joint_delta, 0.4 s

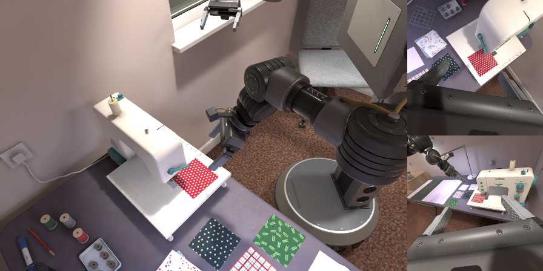R joints 58 49 -35 107 -57 15 -107, 572 -176 440, 31 89 -33, 94 -33 -1, 110. L joints 97 44 -96 109 -71 -25 -31, 618 285 308, 55 -2 -84, -4 -100 0, 109. Torso joints 788. Camera 609 765 902, 4 -67 -74, -100 2 -8

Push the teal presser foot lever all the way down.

done
